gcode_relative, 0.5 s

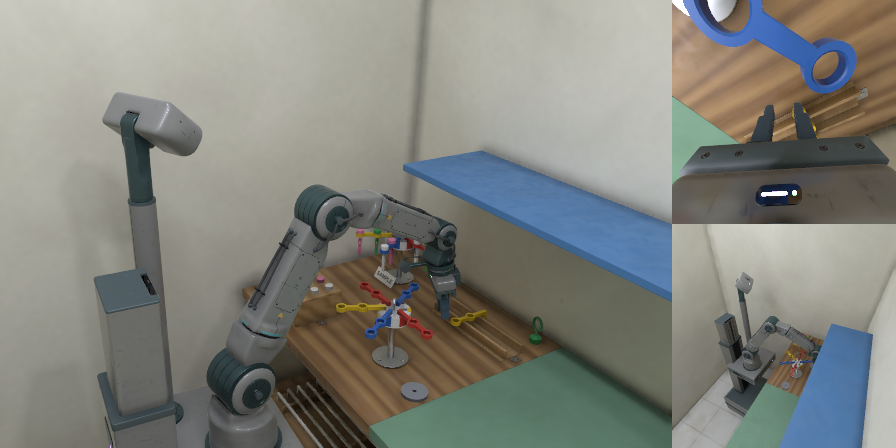R 625 73 86, 17 -1 -98, 38 92 5, 26. Base. Camera -287 -1035 934, 43 81 -40, 89 -46 3

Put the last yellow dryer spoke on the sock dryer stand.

G91 G1 X100.7 Y11.8 Z2.4 A-4.2 B-2.8 C21.4 S26.0
